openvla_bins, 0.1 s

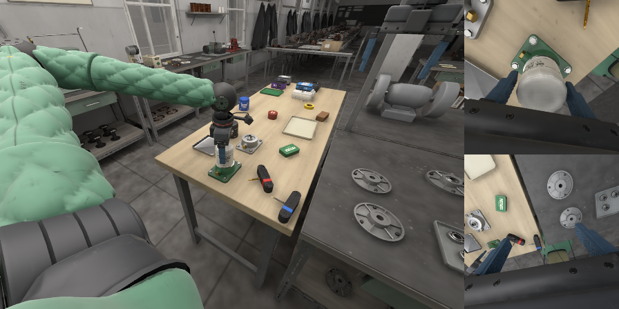R 394 -211 431, 0 79 62, 79 38 -49, 110. L -29 -5 649, 0 79 62, -12 61 -78, 79. Base. Camera 483, 0 -79 -62

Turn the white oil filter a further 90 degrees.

128 128 128 128 128 128 255 128 127 128 128 127 128 90 128 128 128
